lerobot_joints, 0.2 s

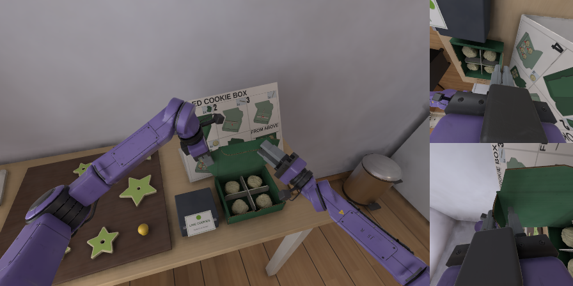R joints 25 48 136 102 13 -23 -46, 587 -109 198, 62 76 21, 23 8 -97, 30. L joints 60 27 127 91 32 112 -55, 560 64 153, 12 -32 -94, 94 34 1, 6. Torso joints 809. Base. Head 5 45. Camera 131 7 667, 70 6 -71, 9 -100 0
{"right_j1.pos": 24.9, "right_j2.pos": 48.1, "right_j3.pos": 136.5, "right_j4.pos": 101.6, "right_j5.pos": 13.2, "right_j6.pos": -22.8, "right_j7.pos": -46.2, "right_grip.pos": 32, "left_j1.pos": 60.2, "left_j2.pos": 27.3, "left_j3.pos": 126.9, "left_j4.pos": 91.2, "left_j5.pos": 32.2, "left_j6.pos": 111.7, "left_j7.pos": -55.0, "left_grip.pos": 7, "t1.pos": 808.6, "forward.pos": 0.0, "left.pos": 0.0, "turn_left.pos": 0.0, "pan.pos": 4.9, "tilt.pos": 45.1}

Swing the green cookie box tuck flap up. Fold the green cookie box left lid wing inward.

{"right_j1.pos": 42.1, "right_j2.pos": 60.5, "right_j3.pos": 120.1, "right_j4.pos": 109.8, "right_j5.pos": 12.7, "right_j6.pos": -8.1, "right_j7.pos": -33.3, "right_grip.pos": 32, "left_j1.pos": 60.1, "left_j2.pos": 27.2, "left_j3.pos": 127.0, "left_j4.pos": 91.1, "left_j5.pos": 32.5, "left_j6.pos": 111.6, "left_j7.pos": -55.1, "left_grip.pos": 5, "t1.pos": 808.5, "forward.pos": -0.2, "left.pos": 0.0, "turn_left.pos": 0.0, "pan.pos": 4.9, "tilt.pos": 45.1}
